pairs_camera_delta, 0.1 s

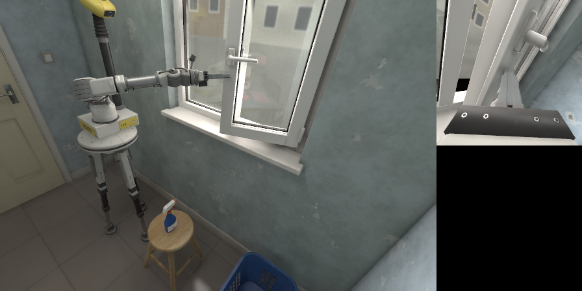R 42 -321 913, 97 -11 22, 24 22 -95, 0. Camera 1616, 6 -84 -55

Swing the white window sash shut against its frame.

position x=+15 y=-27 z=+44 rotation rx=-2.1 ry=-2.2 rz=-1.4
